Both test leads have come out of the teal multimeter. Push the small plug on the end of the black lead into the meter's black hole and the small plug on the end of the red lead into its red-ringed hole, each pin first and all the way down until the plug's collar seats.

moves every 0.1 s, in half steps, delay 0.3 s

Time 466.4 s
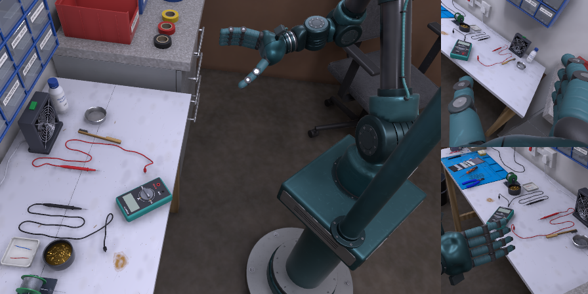C551 R529661460408521467461457582126t500424645i535574647m512574647r488574647l465574647

hold
Ri500503499l500503499
Ri500511495l500511495
Ri500517491l500517491
Ri500519489l500519489
Ri500516489l500516489
Ri500512491l500512491
Ri500508493l500508493
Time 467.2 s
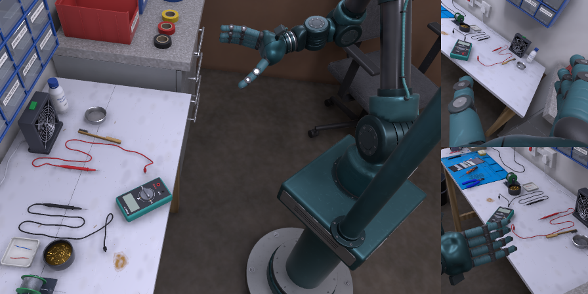C551 R529661460408521467461457581126t500424645i535590639m512574647r488574647l465590639

Ri500505496l500505496
hold
R491506489502500496500t500504500m500496500r500496500
R473514472508498490500t500507500m500493500r500493500
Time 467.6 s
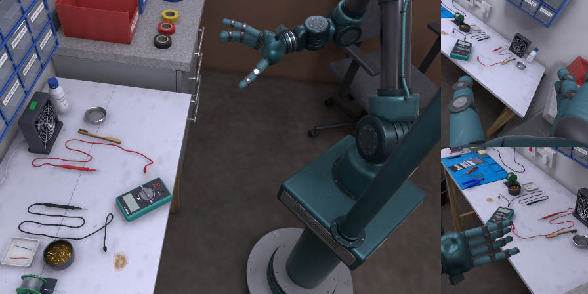C551 R529661460408521467461457581126t500424644i535602630m512574647r488574647l465602630

R455522450513498483500t500510500m500491500r500491500
R440530433515498479500t500510500m500490500r500490500
R432534424517498478500t500509499m500490499r500490499
R428538422517498478500t500508499m500489499r500489499
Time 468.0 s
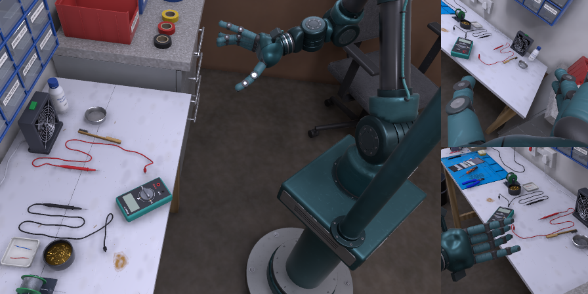C551 R524664455410528467458456579117t500430645i535603629m512566647r488566647l465603629

R430538421519498477500t500507500m500490500r500490500
R431540423519498477500t500507499m500490500r500490500
R432538424519498477500t500507499m500489500r500489500
R432542424517500478500t500508499m500488500r500488500
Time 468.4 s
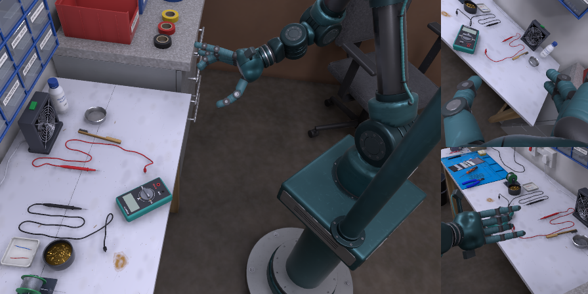C551 R511672439416545470450454573095t500440645i535603629m512553646r488553646l465603629

R431542423519500477500t500509500m500488500r500488500
R432544424519498477500t500510500m500488500r500488500
R432546424519498477500t500510500m500489500r500489500
R433550426517498478500t500511500m500489500r500489500
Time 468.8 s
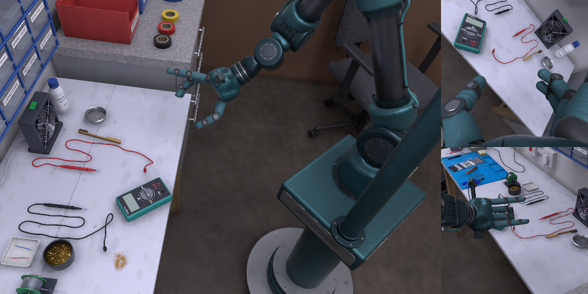C551 R497681424424560475442454567074t500447644i535603629m512540647r488540647l465603629

R434552428519498477500t500510500m500488500r500488500
R435556429519498477500t500510500m500489500r500489500
R443560434519498477500t500511500m500495500r500495500
R452560445517498478500t500512500m500496500r500496500
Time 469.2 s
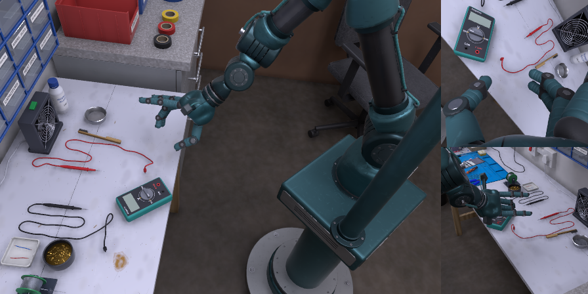C551 R486689411433572481434456561054t500456645i535603629m512528647r488528647l465603629

R464554461516500481500t500512500
R478546476514500484500t500512500
R491532489510500489500t500502500m500498500r500498500
Rt500508498i500497503m500493498r500493498l500497503
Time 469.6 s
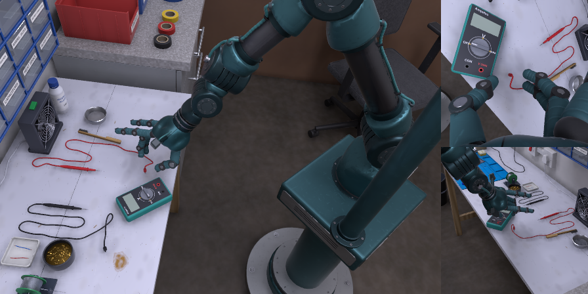C551 R474702398447584490426460554033t500468645i535603629m512519647r488519647l465603629

Rt500502500i500499500m500499500r500499500l500499500
Rt500505500m500502500r500502500
R500500500t500502500i500501499m500503501r500503501l500501499
R499502503t500507498i500501499m500496499r500496499l500501499
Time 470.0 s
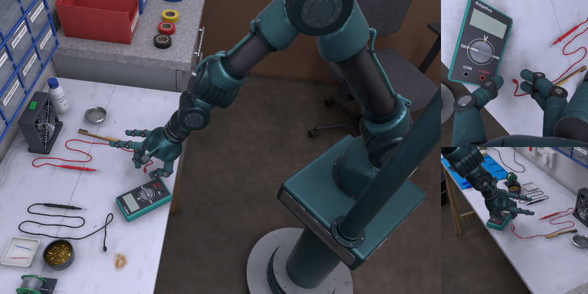C551 R473707397451587494424461553022t500475644i535602630m512515646r488515646l465602630

R495506510t500502500i500504497m500501500r500501500l500504497
R490512518t500504499i500503498m500498499r500498499l500503498
R488522522t500500501i500503497m500503501r500503501l500503497
R489532521t500500501
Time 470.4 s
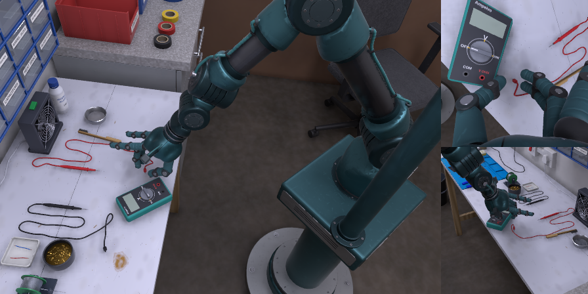C551 R473707398451587494424461553018t500479644i535600632m512516646r488516646l465600632

R492538517i500502498l500502498
R496536509
R499528503
R500520500
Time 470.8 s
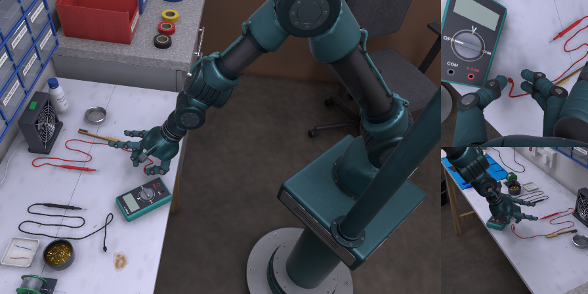C551 R471713402451587494424461553021t500479644i535600632m512518647r488518647l465600632

R500512500i500503497l500503497
hold
hold
Rt500501500i500502498m500499500r500499500l500502498
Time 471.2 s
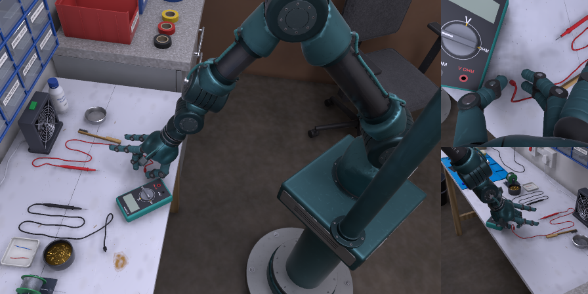C551 R470717402451587494424461553020t500480644i535601631m512518647r488518647l465601631

R499500498t500504500m500496500r500496500
R501500497t500505500m500495500r500495500
Rt500505500m500494500r500494500
Rt500505500m500494500r500494500
Rt500505500m500494500r500494500
Rt500505500m500494500r500494500
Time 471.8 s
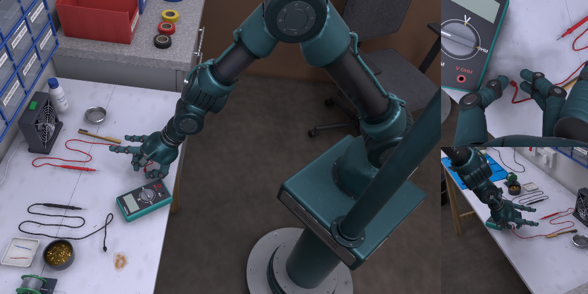C551 R471717402451587494424461553013t500483644i535600632m512515647r488515647l465600632

Rt500505500m500494500r500494500
Rt500501499m500499499r500498499
Rt500508496i500501499m500494497r500492496l500501499
Rt500516492i500498501m500489494r500486493l500498501
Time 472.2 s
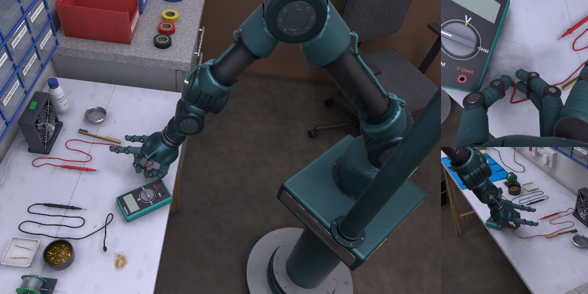C551 R471717402451587494424461553003t500487645i535600632m512508647r488509647l465600632

Rt500521489i500495504m500485492r500482491l500495504
Rt500516492i500494505m500490495r500483492l500494505
Rt500510496i500495504m500496498r500487494l500495504
Rt500505498i500496503m500499500r500489495l500496503
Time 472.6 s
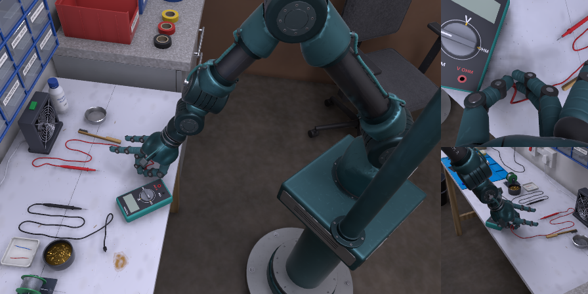C551 R471717402451587494424461553000t500491643i535597634m512501644r488508647l465597634

hold
hold
R499478498505502492500t500507497
R501454494509504488500
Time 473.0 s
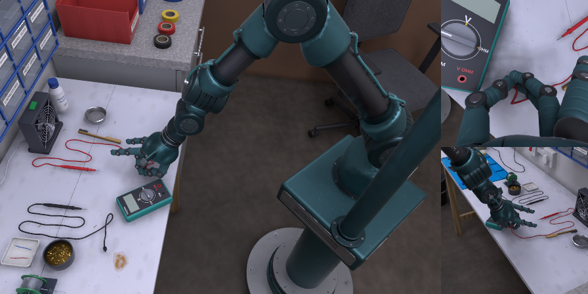C551 R471717402451587494424461553000t500491643i535590639m512501644r488508647l465590639

R504426483513506483500t500508497m500497499r500488495
R513420476515508479500t500507497m500498499r500489495
R524428455514510477500t500508497m500497499r500488495
R533454440514510477500t500510495m500495498r500486494
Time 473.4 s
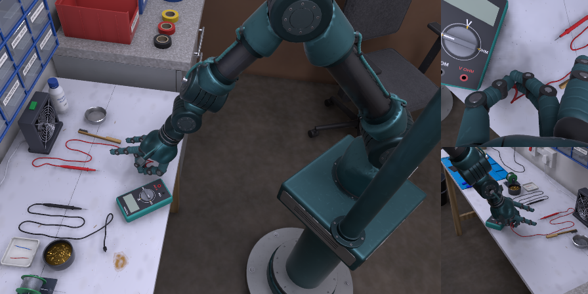C551 R471712401456590498423463553000t500491643i535589640m512501644r488508647l465589640

R535494439516508476500t500513494m500494497r500485493
R529526447517508478500t500515493m500492496r500483492
R518544468513508480500t500516492m500491495r500482491
R508538483511506484500t500511495i500499500m500496497r500486493l500499501
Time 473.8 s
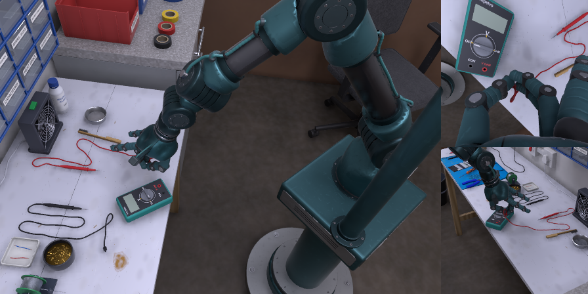C551 R475700394468594508422469554000t500491643i535589640m512500644r488508647l465589640

R501524494t500506497i500499501m500499499r500489495
Rt500506498
R500500500i500497502
Ri500499501
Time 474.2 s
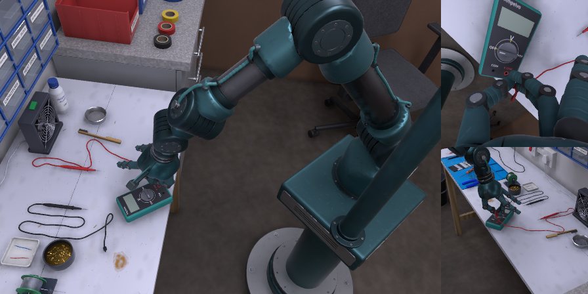C551 R480707387483597519421475555000t500491643i535588641m512500644r488508647l465588641

hold
R500506500498502497500i500502499
R498518501492506491500
R497524502491506489500
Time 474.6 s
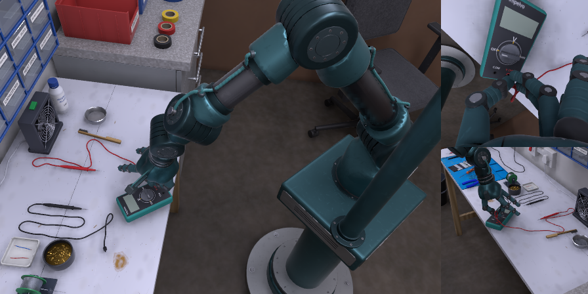C551 R480707386483597520420475555000t500490644i535587641m512500644r488508647l465588641

R499520503
R498510501
R496504498
R493504497
